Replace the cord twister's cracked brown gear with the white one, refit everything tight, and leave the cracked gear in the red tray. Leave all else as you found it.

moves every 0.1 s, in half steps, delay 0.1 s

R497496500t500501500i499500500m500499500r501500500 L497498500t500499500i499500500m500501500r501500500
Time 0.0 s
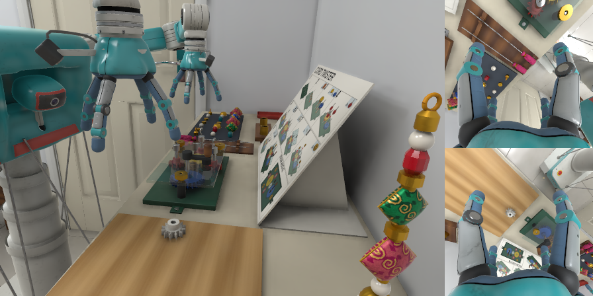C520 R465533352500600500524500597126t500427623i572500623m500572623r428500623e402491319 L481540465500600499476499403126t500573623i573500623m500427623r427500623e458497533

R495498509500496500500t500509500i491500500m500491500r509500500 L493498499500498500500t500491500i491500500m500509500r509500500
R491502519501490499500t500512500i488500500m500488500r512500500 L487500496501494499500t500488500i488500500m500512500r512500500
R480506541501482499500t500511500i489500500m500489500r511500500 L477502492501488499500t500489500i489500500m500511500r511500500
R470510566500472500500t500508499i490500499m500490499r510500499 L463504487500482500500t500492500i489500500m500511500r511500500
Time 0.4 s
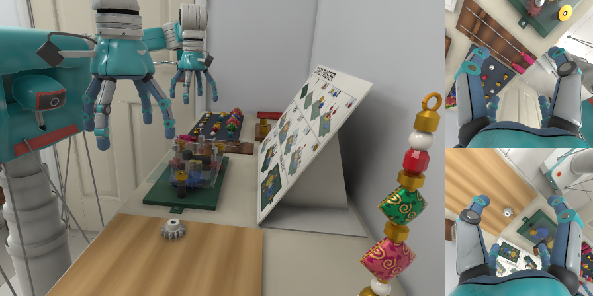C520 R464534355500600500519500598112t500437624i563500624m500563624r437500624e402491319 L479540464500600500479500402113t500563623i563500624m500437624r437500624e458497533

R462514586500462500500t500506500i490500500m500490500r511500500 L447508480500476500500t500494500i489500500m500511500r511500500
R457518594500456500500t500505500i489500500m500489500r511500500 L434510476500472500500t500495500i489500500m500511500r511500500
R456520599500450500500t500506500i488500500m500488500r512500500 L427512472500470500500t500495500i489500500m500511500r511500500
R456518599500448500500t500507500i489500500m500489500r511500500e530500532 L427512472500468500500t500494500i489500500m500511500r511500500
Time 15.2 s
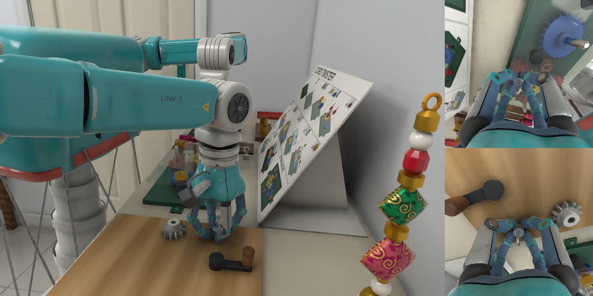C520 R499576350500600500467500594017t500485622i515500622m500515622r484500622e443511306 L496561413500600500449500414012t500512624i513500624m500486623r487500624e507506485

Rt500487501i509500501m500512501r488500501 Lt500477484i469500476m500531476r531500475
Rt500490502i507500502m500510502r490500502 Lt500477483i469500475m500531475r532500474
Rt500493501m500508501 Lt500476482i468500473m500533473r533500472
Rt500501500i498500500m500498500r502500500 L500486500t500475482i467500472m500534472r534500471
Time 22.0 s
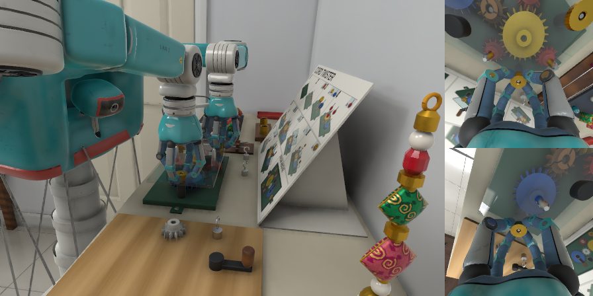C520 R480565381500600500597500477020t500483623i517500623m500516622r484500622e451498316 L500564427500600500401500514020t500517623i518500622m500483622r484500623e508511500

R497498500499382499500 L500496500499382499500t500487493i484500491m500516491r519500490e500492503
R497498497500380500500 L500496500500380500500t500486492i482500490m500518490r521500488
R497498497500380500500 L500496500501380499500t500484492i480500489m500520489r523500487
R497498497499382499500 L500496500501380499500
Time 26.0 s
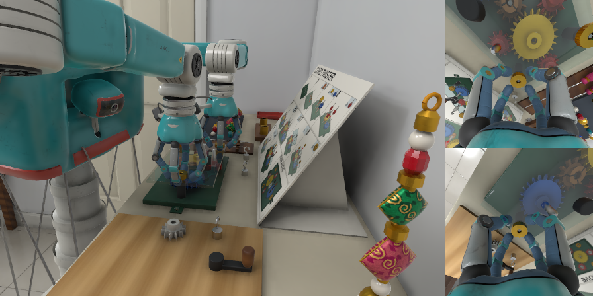C520 R480565381500600500598500478033t500476623i523500622m500523623r476500623e451498316 L500564427500600500401500511035t500525623i524500623m500476623r476500623e508510500

R499498501500620500500t500504501m500496501r504500501e500490503 L497498500500620500500t500495500i496500501m500504501
R499498501500616500500t500504500i496500500 L499496501500616500500t500495500i496500500m500505500r506500500
R499498501501604501500t500505500i495500500m500495500r506500500 L499496501500602500500t500495500i494500500m500506500r506500500
R499500504501578501500t500501500i495500500m500496500r503500499 L500498500500578500500t500499499i497500499m500503499r502500499
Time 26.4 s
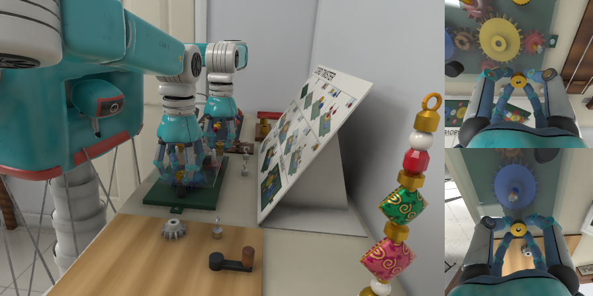C520 R480565380500600500546499411027t500479624i521500623m500519624r475500625e451496317 L500564427500600500444500583026t500520623i520500623m500480624r481500623e508511500

R499500507501516499500t500507497i492500496m500492496r514500494 L499498501500516500500t500495498i491500497m500508497r508500497
R500500511501452499500t500515493i484500491m500485491r524500488e503502503 L499498501500450500500t500490495i486500493m500515493r515500492
R500500511501412499500t500520490i478500487m500480487r531500483e504504504 L499496501500410500500t500489495i484500492m500516492r517500492
R499500507501390499500m500483490r528500486e504508504 L499496501500390500500
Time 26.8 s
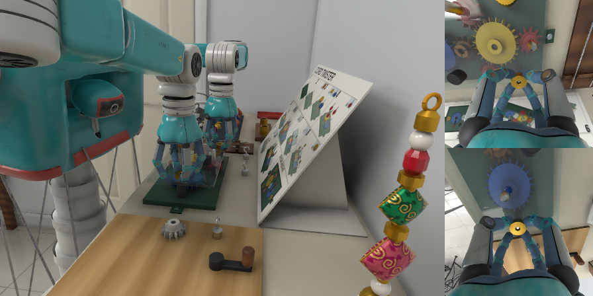C520 R480565380500600500558500418020t500479623i518500622m500513621r484500621e451496316 L500564427500600500433500574021t500517622i517500623m500483623r483500623e508511500

R497498506500382500500r518500490 L499496501499382499500r515500492
R494498506500378500500i480500489m500483490r516500492 L499496501499380499500
R494498506500378500500 L499496501500382500500
R493498504500376500500e503508503 L499496501500380500500
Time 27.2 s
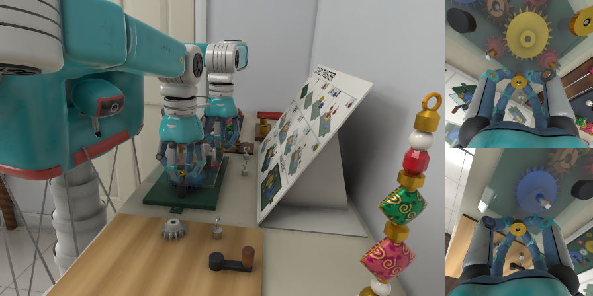C520 R481565381501600500598499481020t500480623i518500622m500513621r486500621e451497316 L500564427500600500400500506021t500517622i517500623m500483623r483500623e508511500

R492498503500378500500e500504500 L499496501500380497500t500489495i484500492m500515492r516500492e500492500
R490498502499378499500e501506501 L499496501500380497500t500490496i486500493m500514493r515500493
R490498499497376500500t500516492m501482489e500508497 L499496501500380500500t500489494i483500491m500516491r517500491
R491498497497376500500m501482489r516501491e500512497 L499496501500380500500t500487493i481500490m500518490r519500489
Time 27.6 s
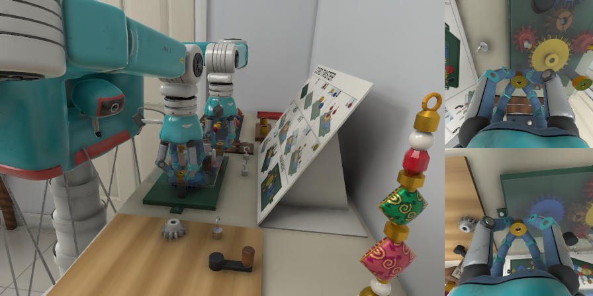C520 R481565382501600501576499565020t500480623i518500622m500513621r486500621e451499316 L500564427500600500433500426020t500517623i517500623m500483623r483500623e508510500

R490498496499378501500i479501489m502482489r516501491e497506494 L499496501500382500500t500485492i479501488m500520488r521501487
R491498495499378501500i479501489m502482489r516501491 L499496501501380499500r521501488
R493498493497378500500t500516493i480501489m502481489r516501491 L499496501501380499500r521501488
R494498492499378499500i479501489m502481489r517501491 L499496501501380499500i480501489r521501488
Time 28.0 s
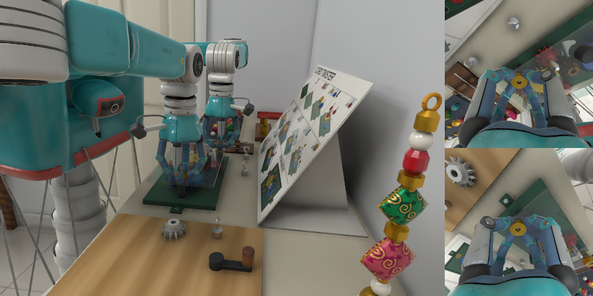C520 R481565382500600501497499600020t500480623i518500622m500513621r485500621e452500316 L500564427500600500516500401020t500517622i517500622m500484622r483500622e508510500

R496498490499380499500i479501489m502481489r517501491 L499496501499380499500
R498498490497378500500i479501488m503481488r517501490e498504496 L499496501500380500500
R500498492497378500500i480501489m503481488r517501490e500498497 L500496500500380500500
R501498490499378499500i480502489m503481488r518502489 L500496500501380499500
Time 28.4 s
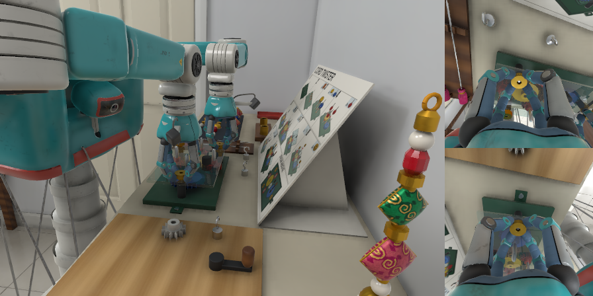C520 R480565382500600501420499560020t500480623i518500622m500513621r485500622e452502316 L500564427500600499587500451020t500517622i516500622m500484622r483500622e508509500

R503498491500380497500i480502490m503481489r517502490 L499496501500382500500
R504498493500380497500t501516492i480502489m503482489r517502490 L499496501500382500500t500488493i482501490m499518490r519501489
R506498494499378499500t501516492i480502489m503482489r517502490 L499496501500380500500t500486493i480501489m499520489r521501488
R506498497499380499500t500512494i484502492m502486492r513501493e501500501 L500496500500384500500t500489495i484501492m499516492r516501492
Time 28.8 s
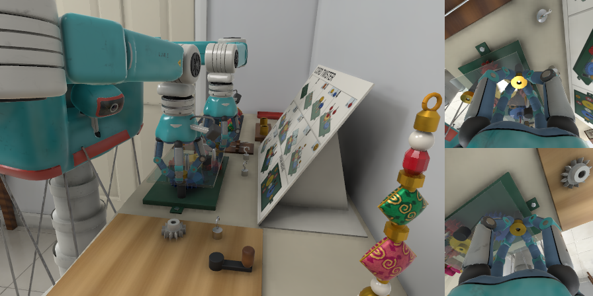C520 R479565382500600501403500476020t500480623i518500622m500513621r485500622e452504315 L500564427500600500593500536020t500517622i516500622m500483622r483500622e508509500

R506498497500394497500t500504499i494501498m501495498r505501498 L499496501500396500500t500496499i494500498m500506498r506500498
R506498500500416497500t500499500i501500500m500501500r499500500 L499496501500418500500t500501500i501500500m500499500r499500500
R506498500500448497500t500498500i502500500m500502500r498500500 L499496501500452500500t500502500i502500500m500498500r498500500
Rt500497500i503500500m500503500r497500500 L500498500500482500500t500503499i503500499m500497499r497500499
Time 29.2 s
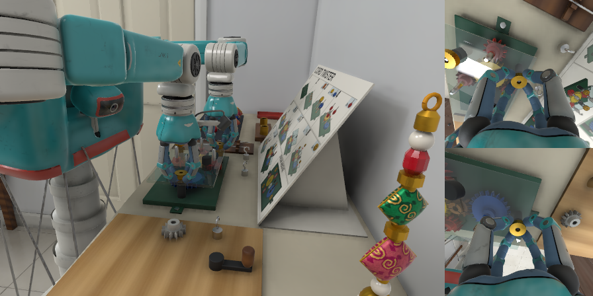C520 R480565381500600500441500419023t500479624i519500623m500515622r483500622e451504315 L500564427501600500549500587023t500518623i518500623m500482623r481500623e508508500

Rt500496500i503500500m500503500r498500500 L500498500t500504499i504500499m500497499r497500499
R501498501500498500500r498500500 Lt500503500i503500500r497500500
L499496501i503500500m500497500r497500500
Rt500498500r500500499 Lt500502501i502500501m500497501
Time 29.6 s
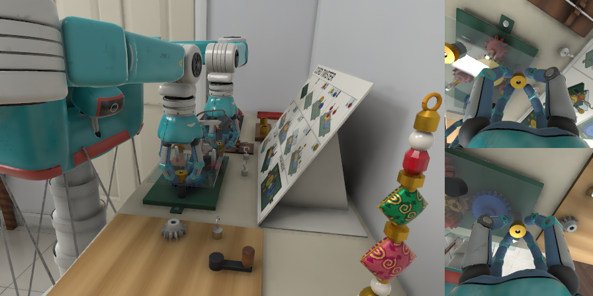C520 R480565381500600500444500417029t500476623i522500623m500518622r480500622e452504315 L500564427501600500545500589030t500522622i521500622m500479622r479500622e508508500

Li502500501r498500501
R497498500500518500500 L497498500500518500500
R497496500500550500500 L497498500500550500500i501500500
R497496500500582500500 L499498501500582500500t500501500i501500500m500499500
R499498501500604500500t500501500e500494500 L500498500500604500500
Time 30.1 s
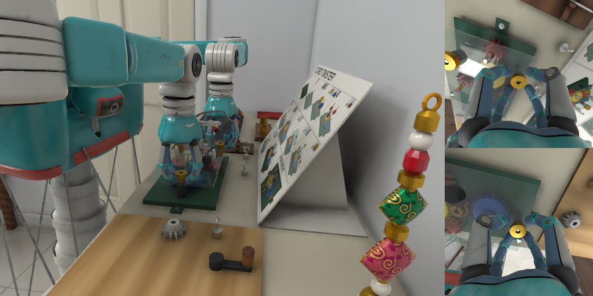C520 R480565381500600500431500428031t500474623i522500623m500519622r480500622e452504315 L500564427500600500560500580033t500523623i523500623m500477623r476500623e508509500

R499498501500614500500 L500498500501614501500
R500498500500618500500 L497496500501618501500e500496500
R499498499501620501500 L497496500500620500500
R499498501501620501500e500492500 L499496501500620500500
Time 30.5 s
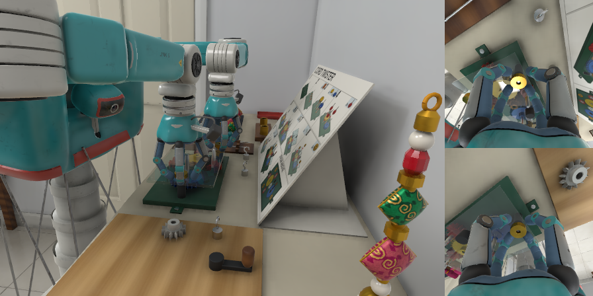C520 R480565381500600500400500501031t500475623i522500623m500519622r480500622e452503315 L500564427500600500599500511035t500524623i524500623m500476623r476500623e508509500

R499498501500620500500m500499499 L499498501500618500500
R499498499499618501500 L499498499500618500500
R499498499500620500500 L497498500500620500500
R500498500500620500500m500498499e502492504 L499498501500620500500
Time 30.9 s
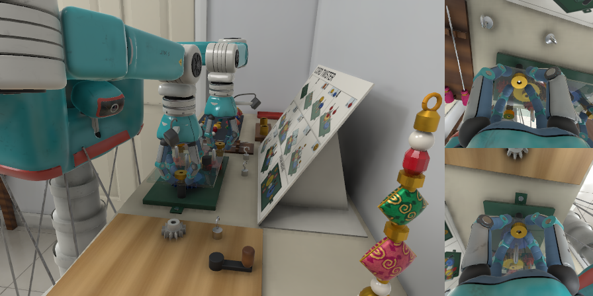C520 R480565381500600500438500579031t500475623i522500623m500519622r480500621e451502315 L500564427500600500570500429035t500524623i524500623m500476623r476500623e508509500

R499496501500618500500 L499498501500618500500
R499496501501620501500m500497499 L499498501500620500500
R497498500501618501500 L500498500500618500500
R499498499500618500500m500497499e500492503 L500496500500618500500
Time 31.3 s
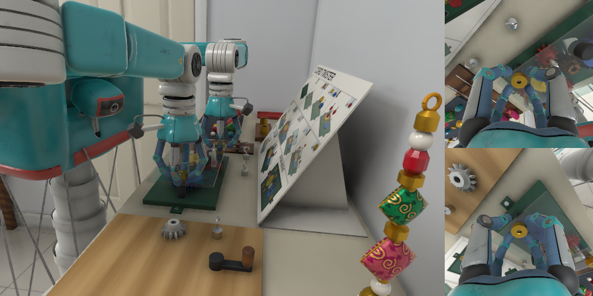C520 R480565381500600500523500597031t500475623i522500623m500519621r480500621e451501316 L500564427500600500488500401035t500524623i524500623m500476623r476500623e508510500

R500498500500618500500 L497496500500618500500
R497496500500618500500 L497498500500618500500
R497498500500620500500e500490503 L497498500500620500500
R497498503501620501500 L499498501500620500500
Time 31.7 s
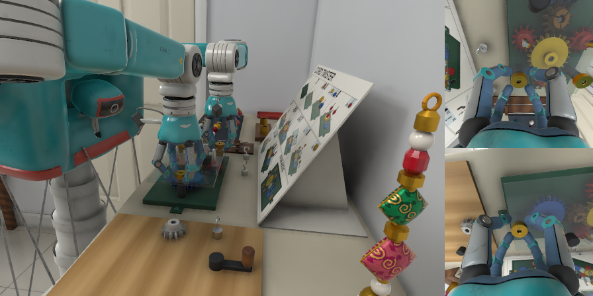C520 R480565381500600500590500544031t500474624i522500623m500519621r480500621e451499316 L500564427500600500416500446035t500524623i524500623m500476623r476500623e508511500

R497498511503620500500t500504499 L499496501500620500500
R499498524504622498500i491500499m500500501 L502496504500620500500
R500498508500624500500t500507500i503500500m500505503r501500502e503488506 L500498503500620500500t500495500i495500500m500505500r506500500e500494500
R497498497500624500500 L497498497501620499500
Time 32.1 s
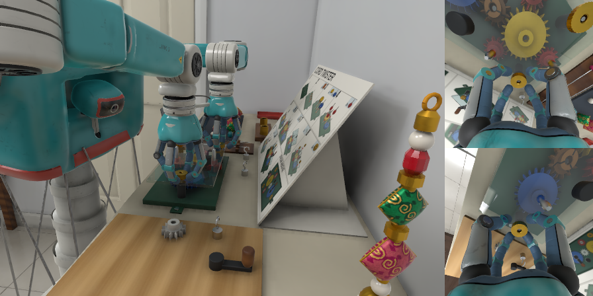C520 R480565381500600500591500458029t500476623i524500623m500518621r480500621e451497316 L500564428500600500405500532035t500524623i524500623m500476623r476500623e508511500

R497498500500612500500t500505500r502500501 L497496500501610499500t500495500i495500500r506500500
R499498501500594500500t500505500m500502500r505500500 L500498503501594501500t500495500i495500500m500505500r505500499
Rt500504498i494500498m500494498r505500498 L500498500500548500500t500496500i495500500m500505500
R500498497500482500500t500509495i484500495m500485494r512500494 L497498500500480500500t500498499i495500498m500505498r506500498
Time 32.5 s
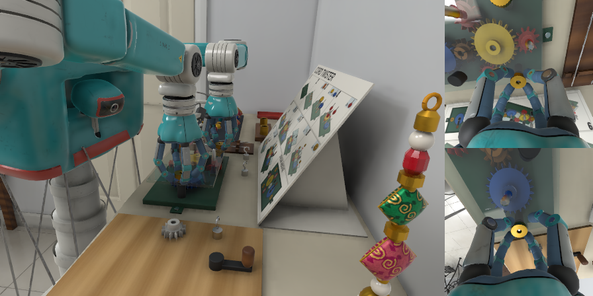C520 R480565381500600500531500405027t500482624i529500623m500522623r481500623e451496317 L500564427500600500459500591025t500519623i520500623m500480623r482500624e508511500

R501498499501426499500t500515492i477500491m500478489r519500489e499500499 L497498500500426500500t500493496i488500494m500511494r512500494
R501498499501396499500t500515492i480500491m500481490r519500489 L499498499500398500500t500490494i484500491m500515491r517500491
R500496500499384499500t500515492i486500494 L499496501499386499500m500514492
R500496500499380499500i487500494 L499496501499382499500m500513493
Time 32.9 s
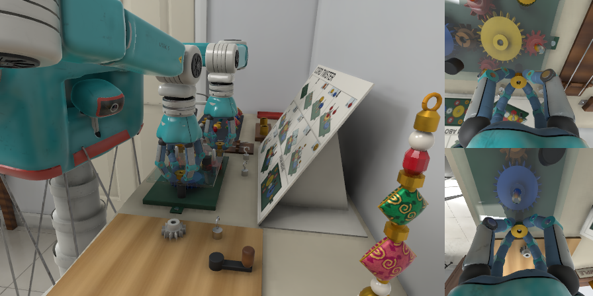C520 R480565381500600501566501425020t500483623i518500620m500517622r485500622e451496316 L500564427500600500425500567021t500517622i518500623m500483622r483500623e508511500

R500496500501380499500 L500496500500380500500
R500496500501380499500e500506500 L500496500500380500500
R499496501499380499500 L500496500499380499500
R499496501499380499500 L500496500499380499500t500490495i484500492m500515493r518500491
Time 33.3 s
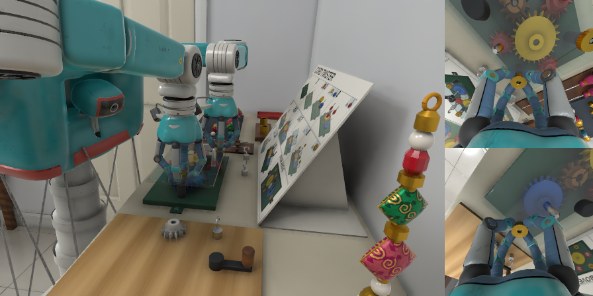C520 R480565381500600501600500505020t500483622i519500620m500517622r485500621e451498316 L500564427500600500401500484021t500517622i517500623m500483622r484500623e508511500

R499496501500380500500 L500496500499380499500t500488494i481500490m500517491r520500489
R497496500500380500500e501506501 L500496500501380499500t500487493i479500489m500519490r522500488
R497496500499380499500i486499493r517499490 L500496500500380500500
R497496500499380499500 L500496500499380499500
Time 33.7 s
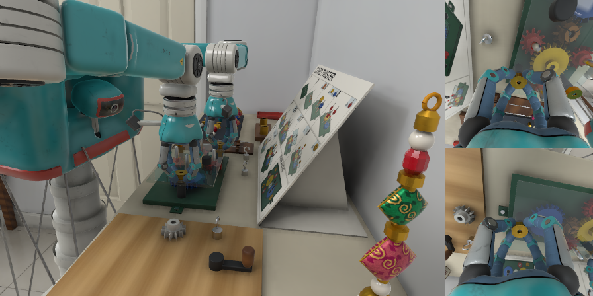C520 R480565381500600500559500581020t500484622i519500620m500517622r485500622e451500316 L500564427500600500451500413020t500517622i517500622m500483622r484500623e508511500

R497496500500380500500i486499493m499481490r517499491e499506499 L499496501500380497500r522500487
R496496499500380500500 L499496501501380499500e500490500
R496496499500382500500 L500496503500380500500
R496496499499380499500t500513493i486499493m499481489r518499490 L500496503500380500500t500488494i482501490m499517491r520501489
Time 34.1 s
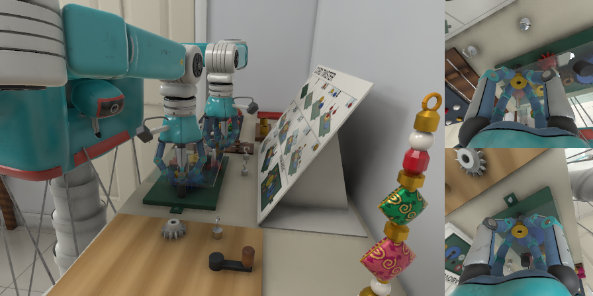C520 R481565381500600501474500597020t500484622i518500620m500517622r484500622e452501316 L500564427500600500537500407020t500517622i517500623m500483622r484500622e508510500

R496496499499380499500 L499496501501382499500t500487493i480501488m499519489r522501487
R497496497499380499500i487499493m499481489r518499490e500502500 L499496501501380499500i480501488
R497496497499380499500i487499493m499481489r518499490 L499496501500380500500i480501488
R497496497499382499500i487499493m499481489r518499490 L499496501499380499500i480501488
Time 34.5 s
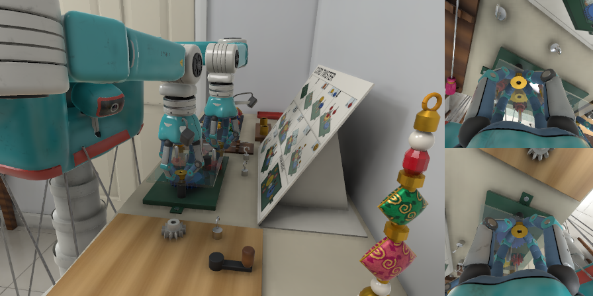C520 R480565382500600501404500529020t500484622i518500620m500517622r484500622e452503315 L500564427500600500598500482020t500517622i517500622m500483622r484500623e508509500

R498496496500382500500i487499493m498481489r518499490 L499496501500382500500
R498496496500382500500i487499493m498481490r518498490e499500499 L499496501500382500500
R498496496499390499500t500507497i493499497m499490496r509499496 L499496501500390500500t500493497i489500495m500510496r512500495
R498496496499406499500t500501500i500500501m500500501r501500500 L499496501500406500500t500501500i499500500m500501500r501500500
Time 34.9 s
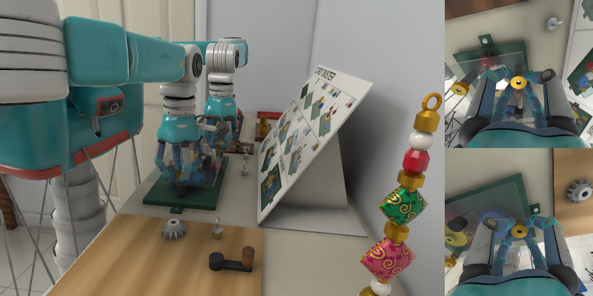C520 R480565382500600501411500454020t500484622i518500620m500517622r484500622e452504315 L500564427500600500583500556020t500517622i517500622m500483622r484500622e508509500

Rt500499500i501500500m500502500r499500500 Lt500502500i501500500m500499500r499500500
R500498497499520499500t500498500i503500500m500503500r498500500 L499496501500518500500t500503500i502500500m500498500r497500500
R500498497500574500500t500497499i503500499m500503499r497500499 L499496501500572500500t500503499i503500499m500497499r497500499
R499498499500604500500i503500500 L497498500500604500500t500502500
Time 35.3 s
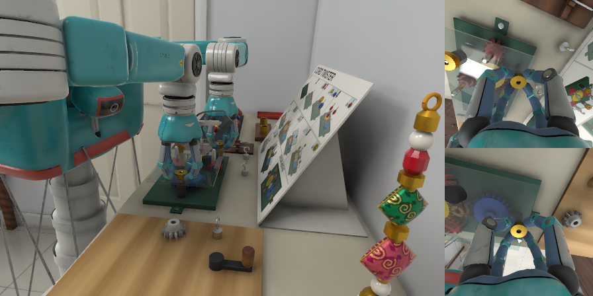C520 R480565381500600500431500428024t500481623i519500621m500519622r482500623e452504315 L500564427500600500560500580025t500519622i519500623m500481623r482500623e508509500

R500498500500616500500i499500500e502490504 L497498500500616500500m500498499r498500500
R499498501500618500500i497500500 L497498500500618500500t500501500i503500500m500498500r497500500
R497496500500618500500 L499498501501618499500t500502501m500498501r497500501
R497498500501620501500 L497498500501620499500t500503501i502500501m500498501
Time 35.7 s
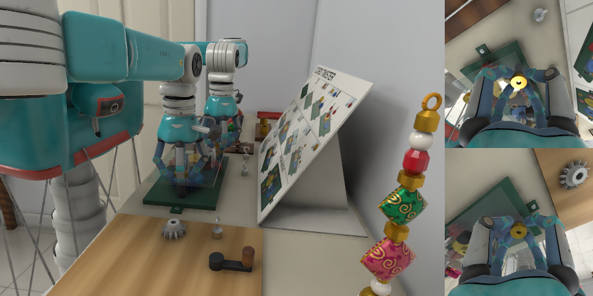C520 R480565381501600500400501501029t500479622i520500621m500521622r479500622e452503315 L500564427500600500599500511029t500521622i522500622m500478622r479500623e508509500

R499498501501618501500e499490501 L497496500500618500500r498500500
R499498501500620500500 L499496501500620500500i501500501
R499496501499620501500t500498501i501500501m500501501r498500501 L499498501500620500500r499500500e500496503
R497496500501620501500i502500501 L500498500501620501500
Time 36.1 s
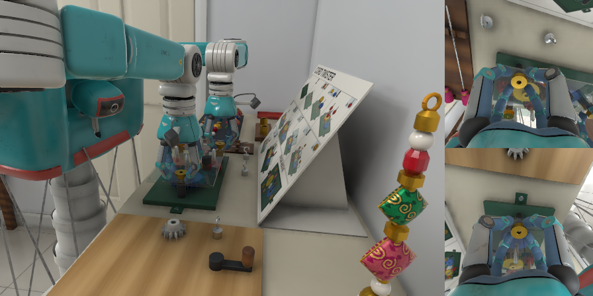C520 R480565381501600500438500579029t500479622i519500620m500521622r479500622e451501315 L500564427500600500570500429034t500524623i524500623m500477623r477500623e508510500

R499496499500618500500t500498500 L500496500501620501500
R500498500500618500500t500499500i503500501m500501500r498500500 L497496500500618500500
R499498501500620500500t500499500i503500501m500502500r498500500e502492504 L497498500500620500500
R499498501501618501500i503500501 L499498501500618500500
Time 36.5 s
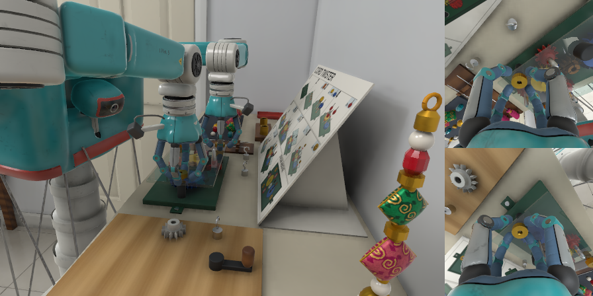C520 R480565381500600500523500597032t500477623i520500621m500522623r478500623e451501315 L500564427500600500488500401034t500524623i524500623m500477623r476500623e508510500

R497496500501618501500i503500501 L499498501500618500500
R497498500500620500500i502500501 L499498501500618500500
R499498501500620500500e500488503 L499496499500618500500
R499498501500618500500 L499496499500620500500
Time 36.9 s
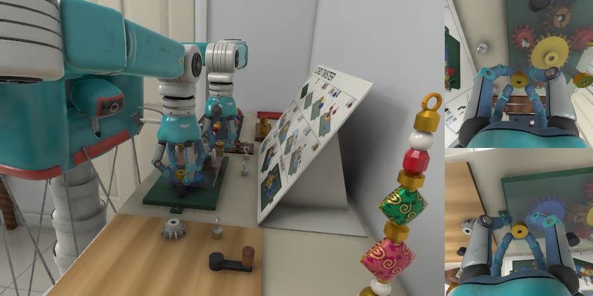C520 R480565381501600500595499533034t500476623i524500623m500524623r476500623e451498316 L500564427500600500410500456034t500524623i524500623m500477623r476500623e508510500

R499498499500620500500t500499500 L499498501500620500500
R499498499501620501500 L499498501501620501500
R499496501501618501500t500504500i496500500m500493500r504500500e499488501 L500496500501618501500t500495500i495500500m500504500r505500500
R499496501500618500500m500491500 L499496499500618500500
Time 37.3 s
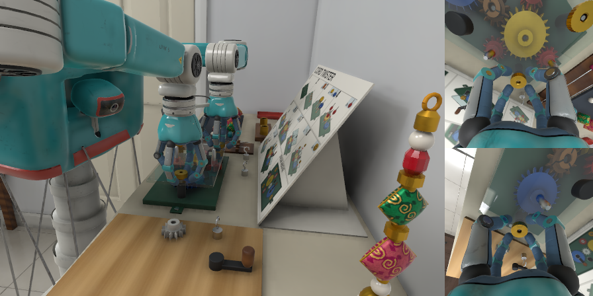C520 R480565381500600500590500456035t500476623i524500623m500524623r476500623e451498316 L500564428500600500406500533034t500524623i524500623m500477623r476500623e508511500

R499498501500610500500i496500500m500496500 L497498500500610500500i494500500r505500500
R497498500500596500500t500505500i495500500m500496500r504500500 L497498500500596500500t500495500i494500500m500504500r505500500
R499498499500566500500m500501500r504500500 L497498500500566500500m500504500r505500500
R500498500500530500500t500499500i496500500r504500500 L499498501500530500500t500501500i499500499m500504500
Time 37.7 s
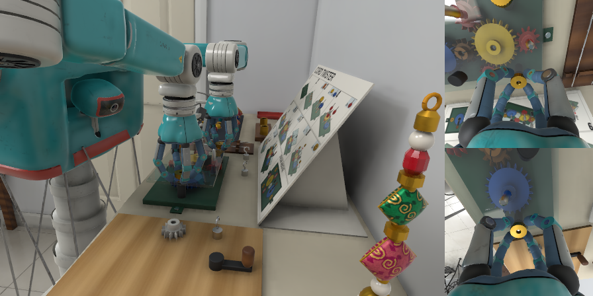C520 R480565381500600500530500405024t500480623i520500623m500518623r480500623e451496317 L500564427500600500459500591025t500519623i519500624m500480623r481500623e508511500

R500498500t500503499i496500499m500496499r502500499 Lt500496498i493500497m500505498r507500497
Rt500509496i488500495m500487495r511500495 Lt500490495i484500492m500513493r515500492
Rt500516492i481500489m500480489r519500489 Lt500484492i477500487m500520488r521500487
R497498500500482500500t500514493i482500490m500482490r518500490 L499496501500482500500t500485492i476500486m500521488r522500487
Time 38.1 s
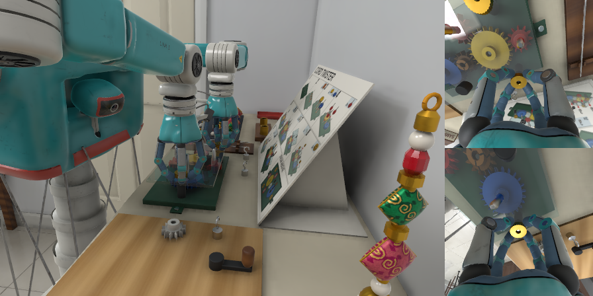C520 R480565381500600500517500401022t500481623i518500623m500517623r482500623e451495317 L500564427500600500471500596022t500517623i518500623m500482623r483500623e508511500

R497496500500450500500t500511495i486500493m500486493r514500493 L499496501500450500500
R497496500499418499500t500511495e500500500 L499496501500418500500m500520489r521500488
R497496500499396499500t500512494i485500492m500485492r515500492 L499496501500396497500
R497496500500384500500t500514493i483500490m500483490r517500491 L499496501500386497500
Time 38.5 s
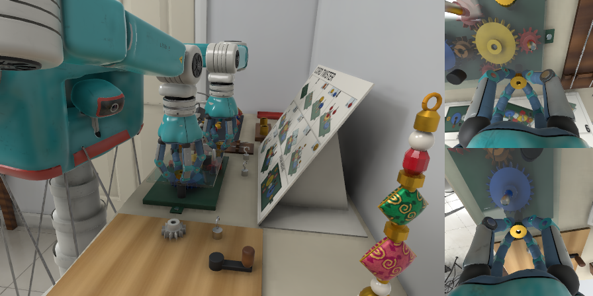C520 R480565381500600500549500413020t500482623i517500623m500516622r483500622e451496317 L500564427500600500441500580020t500516622i517500623m500483622r484500623e508512500

R497496500500382500500t500515492i481500489m500481489r519500490 L500496500500382500500e500492500
R497496500499380499500t500516492i479500488m500480488r519500489 L500496500500380500500
R497496500499382499500e498504496 L499496501499382499500
R499496499500382500500t500515492 L499496501499382499500
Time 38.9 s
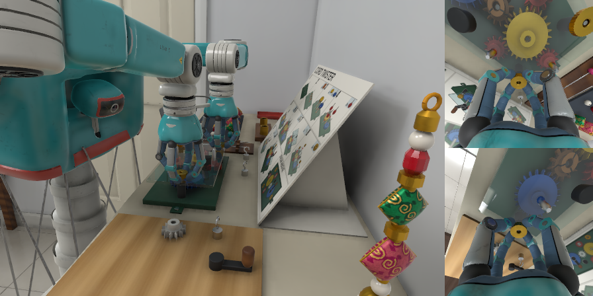C520 R480565381501600500599500483020t500483623i517500622m500516622r483500622e451498316 L500564427500600500400500506020t500517623i517500623m500483622r484500623e508510500

R497496497500380500500 L500496500500380500500
R497496497499380499500e500502500 L500496500501380499500
R497496497499380499500 L499496501500380497500
R499496499499382499500 L499496501499380499500
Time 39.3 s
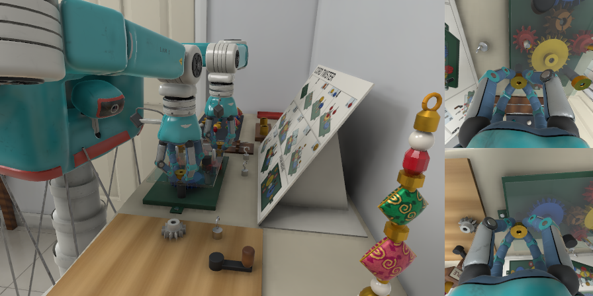C520 R480565381500600501575499566020t500483623i517500622m500516622r483500622e451499316 L500564427500600500433500426020t500517623i517500623m500483622r484500623e508510500

R499496499499382499500 L499496501500380500500
R497496497499380499500 L499496501500380500500
R497496497500380500500e499502499 L499496501500382500500e500502500
R499496499500380500500 L499496501500380500500
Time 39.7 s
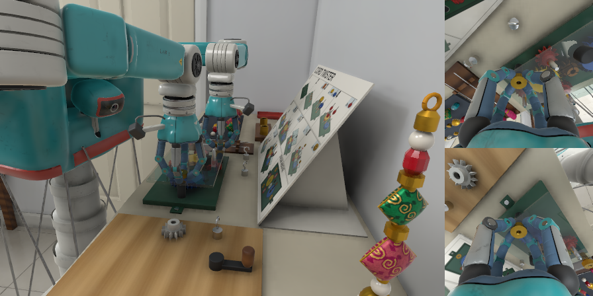C520 R480565381500600500496500600020t500483622i517500622m500516622r483500622e452501316 L500564427500600500516500401020t500517623i517500623m500483622r484500623e508510500

R500496497499382499500 L499496501501380499500e500492500
R500496497499382499500 L499496501501382499500
R499496499499382499500 L499496501500382500500
R499496499500382497500e500500500 L499496501500380500500
